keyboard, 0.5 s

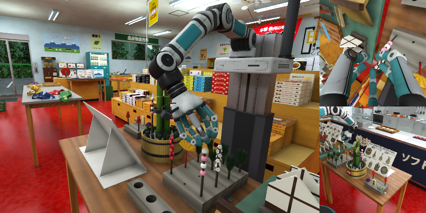R 139 202 493, 52 82 -23, 15 18 97, 31, tips 0 -24 146, 23 -7 147, 14 19 147, -14 19 146, -23 -8 147. Base. Camera 1190, 0 22 98, 100 -2 0

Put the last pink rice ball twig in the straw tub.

> a2 f34 w1 x8 thumb 0 4 0 index -5 2 0 middle -3 -4 0 ring 2 -3 0 little 5 2 0
